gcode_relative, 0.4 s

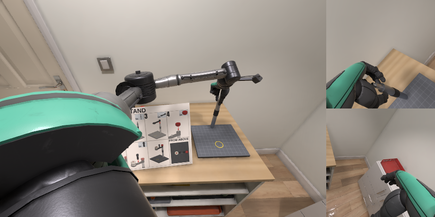R 386 -299 388, 0 0 -100, 100 0 0, 96, tips 15 -12 123, 21 106 124, 4 106 125, -13 107 122, -28 104 102. L 628 312 217, 0 0 -100, -79 -61 0, 24, tips 15 -27 124, 24 -66 125, 6 -66 125, -10 -41 60, -21 -40 56. Base. Head 52 36. Camera 77 69 592, 47 63 -61, 78 -62 -4

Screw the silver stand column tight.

T2 G91 G1 X0.2 Y0.2 Z-0.4 A-0.3 B-0.5 C44.7 S23.3
T2 M100 (ring) 0.1 0.5 3.1
